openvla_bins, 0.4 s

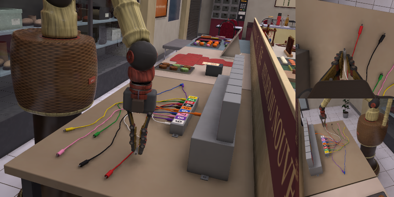R -31 144 866, -6 94 33, -99 -10 11, 10. Base. Camera 486, 7 -94 -34

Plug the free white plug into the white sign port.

160 56 156 130 86 115 0 128 128 128
